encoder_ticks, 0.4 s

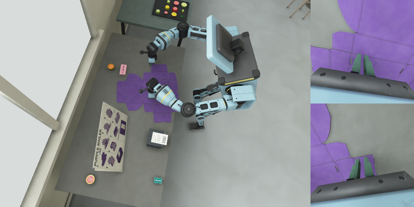R joints 106 29 -81 71 79 -90 41, 617 -204 65, 0 -1 -100, 1 -100 1, 13. L joints 105 14 -78 61 74 -92 46, 625 107 61, 0 1 -100, 1 -100 -1, 10. Torso joints 390. Base. Camera 739 754 1464, -10 -38 -92, -100 3 9
3258,2374,1122,2857,2948,1029,2516,13,3242,2205,1159,2740,2893,1004,2570,10,390,0,0,2048

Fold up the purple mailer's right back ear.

3253,2339,1120,2802,2941,1040,2498,0,3242,2203,1159,2736,2893,1005,2568,0,390,0,0,2048
